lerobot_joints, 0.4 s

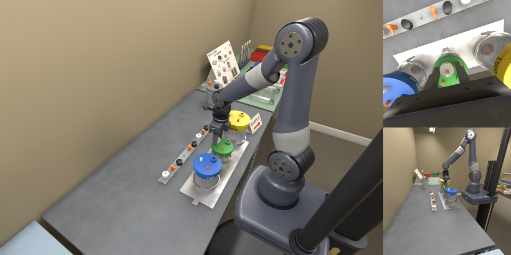R joints 18 20 115 0 44 -18, 359 -96 1007, 1 -1 -100, 1 -100 1, 40. Torso joints 582. Base. Camera 114 561 1636, 39 -67 -63, -86 -52 2
{"j1.pos": 17.6, "j2.pos": 19.8, "j3.pos": 115.3, "j4.pos": -0.4, "j5.pos": 44.1, "j6.pos": -17.8, "grip.pos": 37, "t1.pos": 582.1, "forward.pos": 0.0, "left.pos": 0.0, "turn_left.pos": 0.0}

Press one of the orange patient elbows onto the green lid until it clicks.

{"j1.pos": 17.0, "j2.pos": 13.3, "j3.pos": 110.0, "j4.pos": -0.4, "j5.pos": 55.9, "j6.pos": -17.3, "grip.pos": 37, "t1.pos": 582.1, "forward.pos": 0.0, "left.pos": 0.0, "turn_left.pos": 0.0}
